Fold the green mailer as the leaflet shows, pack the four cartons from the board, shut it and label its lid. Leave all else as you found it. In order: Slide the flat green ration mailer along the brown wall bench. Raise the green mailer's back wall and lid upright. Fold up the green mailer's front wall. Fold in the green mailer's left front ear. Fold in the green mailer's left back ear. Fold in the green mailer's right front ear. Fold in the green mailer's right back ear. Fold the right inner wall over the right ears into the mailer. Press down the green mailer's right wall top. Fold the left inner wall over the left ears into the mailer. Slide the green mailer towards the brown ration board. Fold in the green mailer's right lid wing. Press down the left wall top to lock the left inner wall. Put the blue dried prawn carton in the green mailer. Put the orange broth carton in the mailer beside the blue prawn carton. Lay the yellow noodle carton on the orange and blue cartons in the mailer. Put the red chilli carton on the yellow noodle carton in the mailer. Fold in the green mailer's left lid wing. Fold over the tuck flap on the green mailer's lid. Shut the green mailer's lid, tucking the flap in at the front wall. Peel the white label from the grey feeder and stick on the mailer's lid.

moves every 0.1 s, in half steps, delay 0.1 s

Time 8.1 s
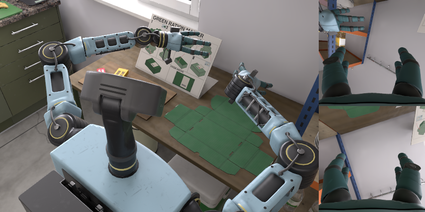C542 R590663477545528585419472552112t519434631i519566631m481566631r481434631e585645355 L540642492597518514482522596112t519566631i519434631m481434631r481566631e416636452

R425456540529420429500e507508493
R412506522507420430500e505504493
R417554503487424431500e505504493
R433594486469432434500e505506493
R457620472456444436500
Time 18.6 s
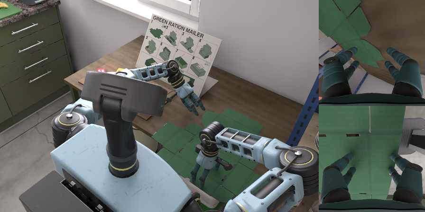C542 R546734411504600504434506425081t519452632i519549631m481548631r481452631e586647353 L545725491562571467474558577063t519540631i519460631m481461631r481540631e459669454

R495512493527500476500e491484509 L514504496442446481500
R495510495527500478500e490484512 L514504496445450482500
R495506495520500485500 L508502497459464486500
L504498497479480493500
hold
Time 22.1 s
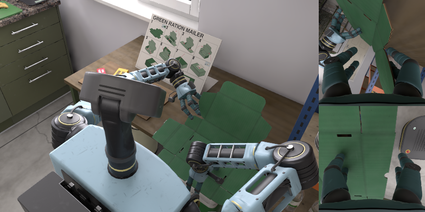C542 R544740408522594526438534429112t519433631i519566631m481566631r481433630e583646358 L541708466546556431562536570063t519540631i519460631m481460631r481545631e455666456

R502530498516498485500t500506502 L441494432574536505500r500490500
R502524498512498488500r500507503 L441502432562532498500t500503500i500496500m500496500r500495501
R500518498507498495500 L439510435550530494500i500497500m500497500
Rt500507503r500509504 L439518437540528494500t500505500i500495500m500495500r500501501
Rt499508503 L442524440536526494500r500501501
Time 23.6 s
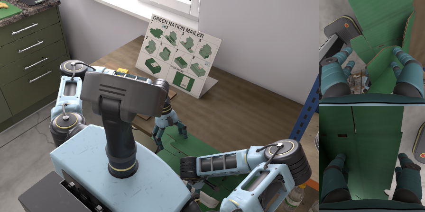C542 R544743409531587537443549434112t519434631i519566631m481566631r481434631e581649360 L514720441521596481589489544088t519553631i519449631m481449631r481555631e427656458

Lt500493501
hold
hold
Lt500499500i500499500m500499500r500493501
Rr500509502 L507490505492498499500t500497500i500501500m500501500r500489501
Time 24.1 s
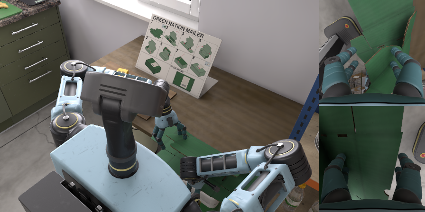C542 R544743409531587537443549434112t519434631i519566631m481566631r481434631e581649360 L514720441521596481589489544074t519549631i519459632m481459632r481554631e427656458

L526468522478490491500
R499504496491500507500 L547450541466482489500t500494500i500504499m500504499r500487501
R499496496482500515500 L561442555456476493500t500494500i500504499m500505499r500490500e539496506
R499490496475500522500 L571446564453474499500t500493500i500505499m500505499r500491500
R502486498470500527500 L577454567454470503500t500493499i500506499m500506499r500492499
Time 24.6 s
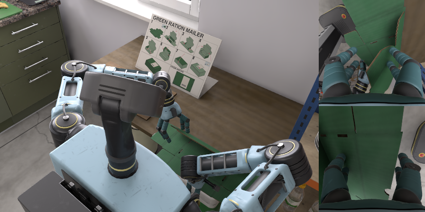C542 R544742409529590533441544432112t519434631i519566631m481566631r481434631e582647359 L521713447527590466584495554065t519543631i519461632m481462632r481543632e432656458

R502486498468500529500t500507503r500508503 L575466565454470505500t500493499i500507499m500507499r500491499
R502486498468500529500 L568480558454470505500t500500499i500497500m500496500r500500499
R500490498472500527500e510496486 L550490545460476504500t500502500
R500496498r500507503 L531496528
Rt500506502 L514500512488492500500m500497500
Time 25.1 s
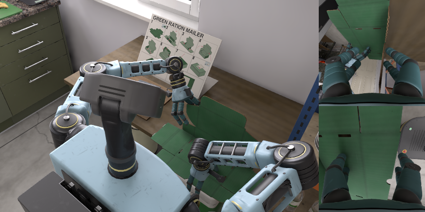C542 R544738408514598516436521426112t518435632i519566631m481566631r481435631e584644355 L534707459533577445572517567060t519539631i519462631m481462631r481539631e447659458

Rr500506503
Rt500505502 Li500499500
Rt500504501r500505502
L500500500498500500500
Rr500505502 L502502516484492499500
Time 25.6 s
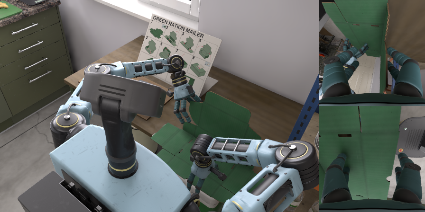C542 R544738408512598514436518426112t519435632i519566631m481566631r481435632e585644355 L535707460534575443571519568063t519540631i519461631m481460631r481540631e448660458

Rt500504501 L501504534469482495500
Rr500504502 L479506558467468495500
R499506496496500503500t500503501r500504501 L451506573475456496500t500494500i500506500m500506500r500494500
R499494492502498498500 L429508564490448502500t500488500i500512500m500512500r500488500
R498482488509496491500t500507500i500494500m500494500r500507500 L423512540502442512500t500488500m500512500r500488500
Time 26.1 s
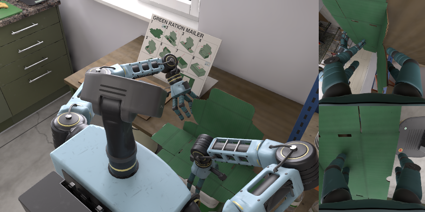C542 R544738408512598514436519425112t519435631i519566631m481566631r481435632e585644355 L531708470547564439558530576058t519537631i519462631m481462631r481538631e441664458

R499480482518496483500t500512500i500488500m500488500r500511500 L437522486519440531500t500488500i500512500m500512500r500497500
R501482478523498480500r500509499 L457530434530438548500t500497500i500505499m500505499r500495500
R502490475527498478500t500509499i500489499m500489499r500508498 L482536400533436558500t500490498i500516496m500516496r500483497
R504494477527500478500t500503500i500496500m500496500r500507499 L503538392531432558500t500497500i500504500m500504500r500495500
R505496479527500478500t500504500i500496500m500496500r500503500 L529540402525426553500r500496500
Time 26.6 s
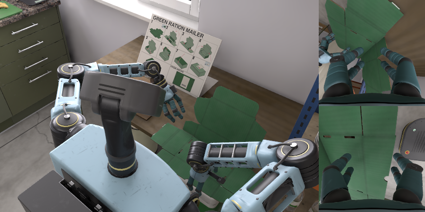C542 R544735405523593528441536428088t519449631i519553631m481553631r481448631e584641354 L521714464547584472512525596027t519522630i519479630m481479630r481523630e424656457

R503498479527500478500t500503500i500494501m500494501r500505501e487502518 L549542415520420548500t500496500i500507499m500507499r500493499
R503498479529500475500t500512500i500480501m500481501r500517501 L570544428513414543500t500501501i500498501m500498501r500500501
R503498479527500478500t500502500i500496500m500496500r500504500 L585544434510408539500
R499496484520500485500t500508500i500487500m500487500r500514500 L594544439508406535500i500495501
Rt500494500i500508499m500507499r500492499 L592542443507410533500
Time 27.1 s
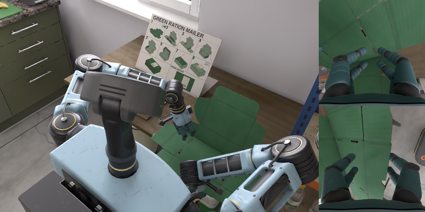C542 R545734402537581545448558437069t519456632i519541632m481542632r481459632e582643358 L533724449522597502451509587026t519522631i519479631m481480631r481521631e451651457

L566528457506434523500r500501500
R499500496502500498500 L536514474502462512500
hold
hold
hold
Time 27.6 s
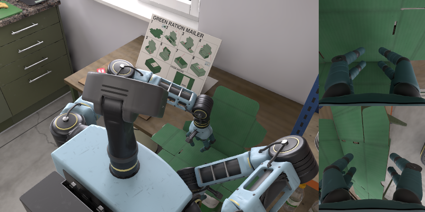C542 R546734401539579548450561439081t519451632i519548631m481548631r481452631e582643359 L544728443507599510423499564029t519522631i519478631m481478631r481522631e467653452

hold
L500500498
hold
L500502500
hold
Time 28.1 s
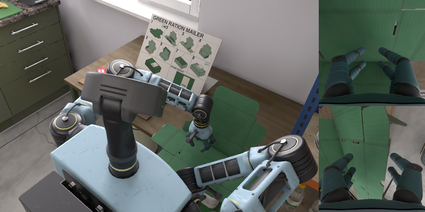C542 R546734401539579547450561439081t519451632i519548631m481548631r481451631e582643359 L544728443507599509423500564029t519522631i519478631m481478631r481522631e467653452

hold
hold
hold
R502498502504500497500 L497516494e508502497
R505496505507500495500 L495534493
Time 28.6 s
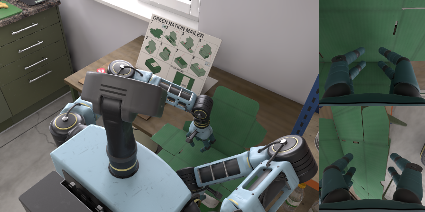C542 R546734401539579548450561439081t519451632i519548631m481548631r481451631e581643359 L544729443507599509423500564029t519522631i519478631m481478631r481522631e467653452

R507494509509500493500 L495540493500498500500
R509492509509500493500 L497534494
R507474507 L498520498
R507454505 L498516498
R512442514495500505500
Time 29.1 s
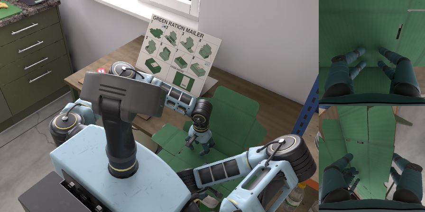C542 R547731403542575552453567442082t519451632i519549631m481549631r481451631e581642358 L543733442507599509423500563029t518523631i519478631m481478631r481522631e469654452

R520438523485500510500e517442451
R530446536475500520500e521442440
R537454545468500527500i500496500m500496500
R540468548467500532500i500495500m500495500 Li500499501
R540480548467500532500i500494501m500494501
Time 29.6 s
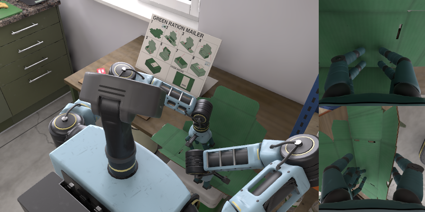C542 R552721408534585540446552434085t519451632i519552631m481552631r481451631e585632348 L544733442507599509422500563029t518523631i519478631m481478631r481522631e469655451

R533504541460500539500i500494501m500493501
R528530534449500547500i500493501m500493501
R523548529441500552500m500492501
R520558527442500554500
R513554518458500541500i500494501m500492501 Li500499502
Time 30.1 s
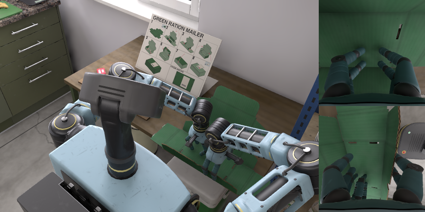C542 R557725414507600507437510423082t519451632i519549631m481550631r481451631e587641351 L544733442507599509422500563029t518523631i519478631m481478631r481522631e469655451

R506548511
R501542504
R500538502498500502500 L498514498502500498500t501500501
R500528502i500497500 L496502499
Ri500498500m500497501 L492490501497500496500t501495500i500504501m500505500r500495500
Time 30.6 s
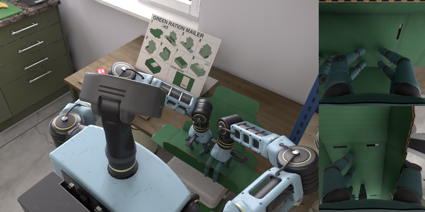C542 R558733416494600492437490423079t519452631i519546631m481547631r481451631e586647354 L544733442508599509423500563028t518523631i519479631m481478631r481522631e468655452

L468480515482502487500t500494500i500506500
R502518500t500499500i500499500 L440472530463504473500t500494499i500507499m500505500r500495500
Ri500499500m500497500 L411472542445504462500t499494500i500507499m500506500r500495500
Ri500499500m500497500 L396478547438504455500t500495500i500507499m500505500r500495500
Ri500499500 L388486548437504447500t500495500m500505500r500495500
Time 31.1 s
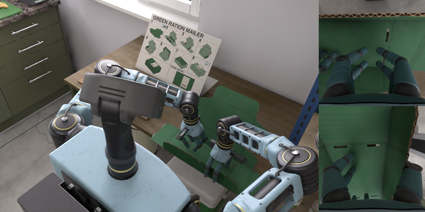C542 R558733416495600494437492423079t519452631i519547631m481548631r481452631e586647354 L534729445522597489426524562014t519515631i519485631m481484631r481516631e444657458

Ri500499500r500499500 L384494545440502443500t500495500i500504500m500505500r500495500
Ri500499500m500498501 L379500541444500442500t500496499i500506498m500507498r500494498
Rt500498500i500500501 L377506531451500443500t500489495i500517492m500518492r500483492
L383510504465498457500t500497499i500504499m500505499r500496499
L390514471479498471500t500502501i500496502m500497502r500502502
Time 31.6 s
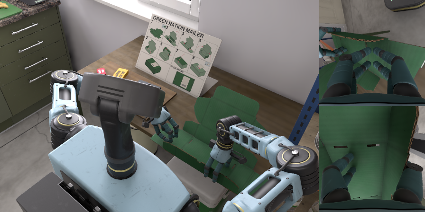C542 R558733416495600494437492423080t519452631i519548631m481549631r481452631e586647354 L510728452555570454446571544000t519507629i519495629m481495629r481507629e410666451

Rt499497500i500499500r500498500 L407518436m500496502
Ri500499500 L432520414
L482514414
L529508427498502500500
L541502453
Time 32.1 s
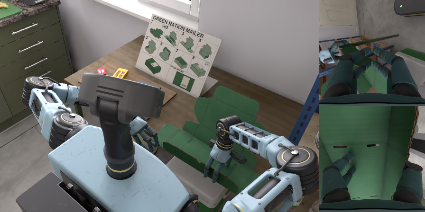C542 R558733416495600494436492423081t519451631i519549631m481549631r481451631e586647354 L496731438562562451452579539003t519510631i519490631m481491631r481510631e398664445

hold
L513500492
hold
Rm500497500
Rt499497500
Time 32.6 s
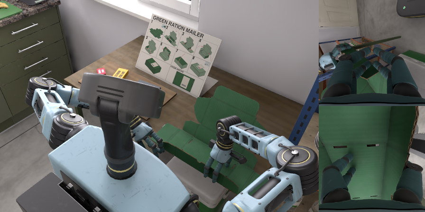C542 R558733416495600494437492423081t519452631i519549631m481549631r481451631e586647354 L501731434561562450452579539004t519510631i519490631m481491631r481510631e400665446

hold
hold
L505502503
Rm500498501
hold
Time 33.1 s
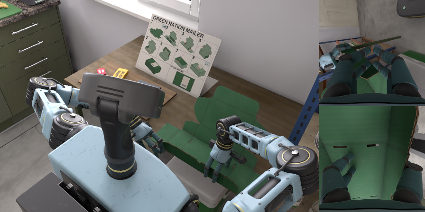C542 R558733416495600494436492423081t519452631i519549631m481548631r481451631e586647354 L501732434561562450453579539004t519510631i519490631m481491631r481510631e400665446

hold
Ri500498500m500498501
hold
hold
Ri500499500 L525500529
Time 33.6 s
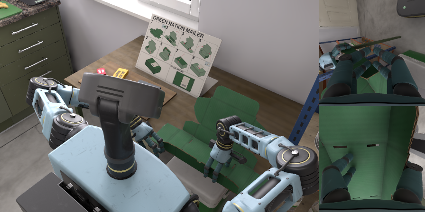C542 R558733416495600494436492423080t519452631i519548631m481549631r481451631e586647354 L501732434561562450453579539004t519510631i519490631m481491631r481510631e400666446

Rt499496500 L547502555498498502500
L567502568e564514532
L575502565
Rm500497500r500499501 L583500554
L590500543
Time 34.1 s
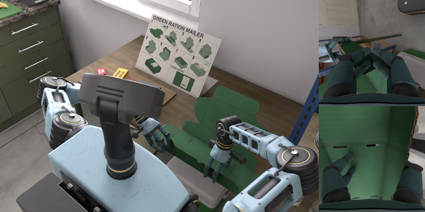C542 R558733416495600494436492423081t518451631i519548631m481549631r481451631e586647354 L511732444561562450452579538004t519510631i519490631m481491631r481510631e412669452

Ri500500501 L591500522m500499500
L588500504
Rt500498500r500498500 L578500480
Ri500499500 L567500461
Ri500499500 L549500450
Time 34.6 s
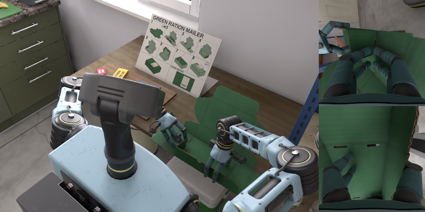C542 R558733416495600494436492423083t518450631i519550631m481548631r481452631e586647354 L528732447561562450452579538002t519510631i519491631m481490631r481510631e427672455

L530500449
L515500451
Ri500498500r500497500 L505500457i500498501
Rt501499500 L501500469
Rm500498501 L496502486i500498501
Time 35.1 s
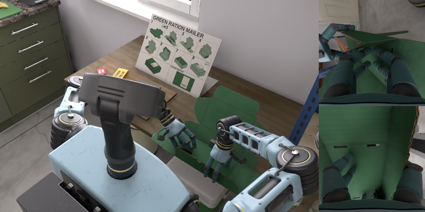C542 R558733416495600494436492423083t518450631i519549631m481548631r481452631e586647354 L533732437561562450451579538003t519510631i519491631m481490631r481510631e429672456

L476502514i500498501
L453500538
L434500555
Rr500497500 L429500566
L447500587
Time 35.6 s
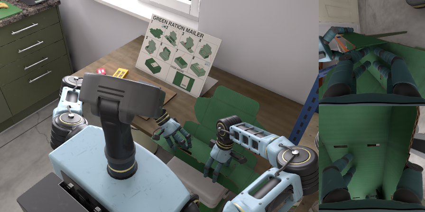C542 R558733416495600494437492423082t519451631i519549631m481549631r481452631e586647354 L525732442561562451451579538005t519510631i519489632m481490631r481510631e421671454

Rt501500500 L471502612500498500500i500500499
L490502631500496500500i500501499
L503500637500490500500
Rt500500501 L519498637502474500500
Rm500497500 L537500632502460500500
